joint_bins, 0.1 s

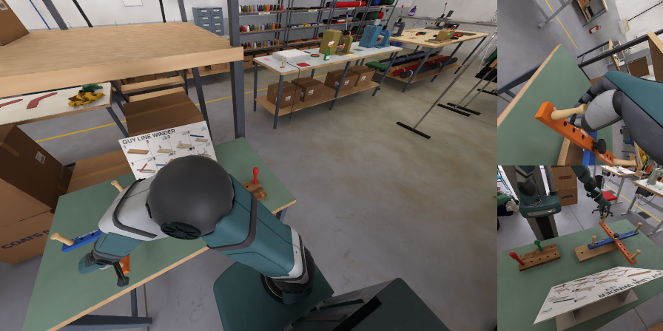R joints -60 24 116 -3 -27, 340 487 134, 32 -1 -95, 14 99 4, 3, tips 16 35 124, 16 61 125, 7 45 63. Torso joints 651. Base. Head -25 47. Camera 12 139 753, 62 -29 -73, -43 -90 0

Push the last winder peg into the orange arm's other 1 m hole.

128 128 128 128 128 0 128 123 130 127 133 130 128 128 128 128 128 128 128 128 128
